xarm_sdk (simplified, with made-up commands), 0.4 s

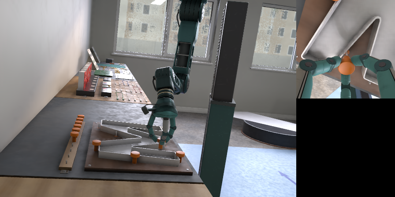R 104 396 77, -1 0 -100, 31 -95 0, 24, tips 0 -18 151, 18 10 151, -19 11 151. Base. Camera -10 1415 422, 17 -97 -19, -98 -19 11
arm.set_servo_cartesian([104.2, 396.5, 77.3, 180.0, 0.5, 18.3])
arm.set_gripper_position(136)
arm.move_thumb(0.0, -17.8, 150.8)
arm.move_index(17.6, 10.2, 150.7)
arm.move_middle(-19.2, 11.1, 150.9)
base.move(0.0, 0.0, 0.0)

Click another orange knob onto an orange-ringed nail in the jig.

arm.set_servo_cartesian([107.1, 397.0, 70.3, 179.4, 0.6, 18.8])
arm.set_gripper_position(181)
arm.move_thumb(-1.0, 17.2, 126.8)
arm.move_index(-24.4, -11.8, 112.8)
arm.move_middle(23.3, -13.6, 111.6)
